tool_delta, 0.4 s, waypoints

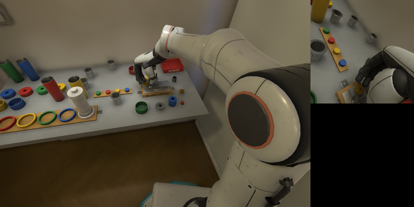R -48 488 580, 1 100 1, -69 0 72, 31, tips 21 40 176, 34 93 178, 9 92 178, -14 57 94, -30 56 85. Base. Camera 556, 0 74 67, 100 0 0

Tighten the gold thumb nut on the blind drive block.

R500501500499501455500t500500500i500500500m500500500r500500500l500500500 B500500500
